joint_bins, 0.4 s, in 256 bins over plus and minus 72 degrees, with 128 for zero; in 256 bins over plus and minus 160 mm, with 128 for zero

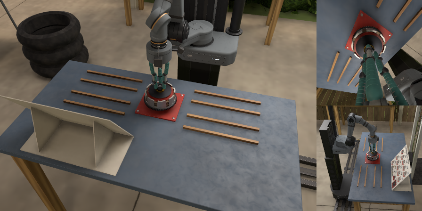R joints 37 -34 2 125 -16 62 -2, 437 -105 122, 0 1 -100, -31 -95 -1, 26. Torso joints 725. Base. Camera 1309 148 893, -68 -21 -70, -27 96 -2

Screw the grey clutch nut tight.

116 147 125 132 128 127 202 30 128 128 128 128
